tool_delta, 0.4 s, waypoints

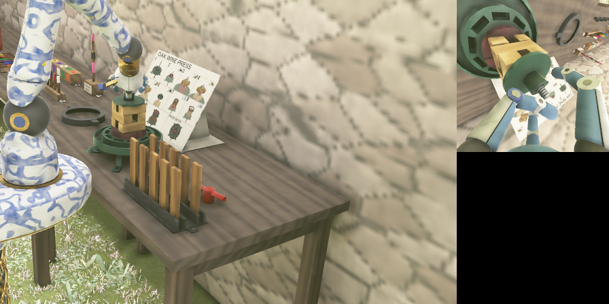R -281 543 1715, -11 74 66, -11 -67 74, 61, tips 0 29 102, 38 21 147, -37 22 146. Base. Camera 764, 3 39 92, 100 -8 0

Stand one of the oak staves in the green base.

R498527438500499500499t500500500i501500500m500500500 B500500500
